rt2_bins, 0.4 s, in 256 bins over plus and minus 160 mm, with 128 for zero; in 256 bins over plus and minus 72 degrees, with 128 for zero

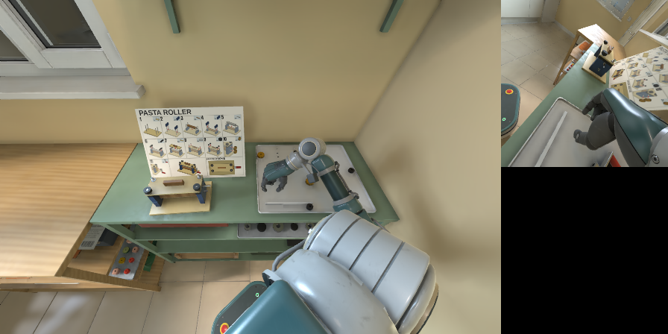R 331 -337 61, -3 8 -100, 62 79 4, 21, tips 15 22 124, 15 72 126, 6 43 74, -10 40 66, -21 39 59. Base. Head -39 50. Camera 111 -53 618, 50 -40 -77, -63 -78 0

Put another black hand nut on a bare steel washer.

0 70 81 119 125 126 129 201 128 128 128 128 128 128 128 128 128 128 128 128 128 128 128 128 128 128 128 128
